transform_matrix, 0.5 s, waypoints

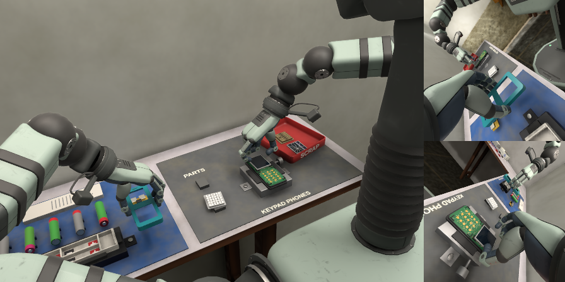R 450 -72 47, -2 3 -100, -1 100 3, 26, tips 13 13 91, 14 66 92, 5 37 59, -8 34 52. L 403 223 79, 0 1 -100, 0 100 1, 46, tips 13 -9 105, 18 -68 105, 3 -68 106, -10 -68 102. Base. Camera -126 277 569, 76 -31 -57, -43 -90 -8
right matrix: -1.000 -0.009 -0.021 0.450 -0.010 0.999 0.031 -0.072 0.021 0.031 -0.999 0.047; gripper: 0.026; thumb: 0.013 0.013 0.091; index: 0.014 0.066 0.092; middle: 0.005 0.037 0.059; ring: -0.008 0.034 0.052
left matrix: -1.000 0.002 -0.004 0.403 0.002 1.000 0.005 0.223 0.004 0.005 -1.000 0.079; gripper: 0.046; thumb: 0.013 -0.009 0.105; index: 0.018 -0.068 0.105; middle: 0.003 -0.068 0.106; ring: -0.010 -0.068 0.102
base: 0.000 0.000 0.000

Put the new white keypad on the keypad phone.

right matrix: -0.995 0.101 -0.010 0.426 0.101 0.994 0.029 0.010 0.013 0.028 -1.000 0.061; gripper: 0.024; thumb: 0.014 0.014 0.091; index: 0.014 0.065 0.092; middle: 0.005 0.037 0.062; ring: -0.008 0.034 0.055
left gripper: 0.031; thumb: 0.012 -0.024 0.103; index: 0.017 -0.060 0.105; middle: 0.004 -0.062 0.105; ring: -0.010 -0.066 0.102
